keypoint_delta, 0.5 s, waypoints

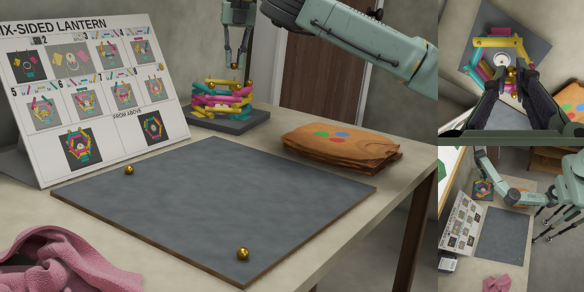R 61 262 1411, 0 100 0, 100 0 5, 15. Base. Camera 415, 3 33 94, 100 -8 0

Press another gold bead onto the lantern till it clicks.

R508516535513499503483500501
